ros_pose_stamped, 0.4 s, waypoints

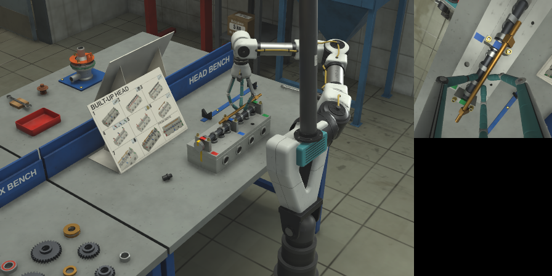R 561 -339 147, -3 2 -100, 99 10 -3, 25, tips 0 -20 199, 15 11 199, -15 11 199. Base. Camera -824 1310 1388, 58 -60 -54, -73 -69 -2
pose: {position: {x: 0.5609, y: -0.3386, z: 0.1469}, orientation: {x: -0.670, y: -0.742, z: 0.003, w: 0.019}}
gripper: {position: 0.0254}
thumb: {thumb_x: 0.0000, thumb_y: -0.0200, thumb_z: 0.1994}
index: {index_x: 0.0151, index_y: 0.0108, index_z: 0.1988}
middle: {middle_x: -0.0154, middle_y: 0.0107, middle_z: 0.1991}
base: {forward: 0.0000, left: 0.0000, turn_left: 0.000}

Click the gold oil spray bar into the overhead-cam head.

pose: {position: {x: 0.5637, y: -0.3387, z: 0.1469}, orientation: {x: -0.673, y: -0.739, z: 0.003, w: 0.018}}
gripper: {position: 0.0385}
thumb: {thumb_x: 0.0000, thumb_y: -0.0260, thumb_z: 0.1994}
index: {index_x: 0.0229, index_y: 0.0131, index_z: 0.1995}
middle: {middle_x: -0.0222, middle_y: 0.0131, middle_z: 0.1995}
base: {forward: 0.0000, left: -0.0001, turn_left: 0.000}
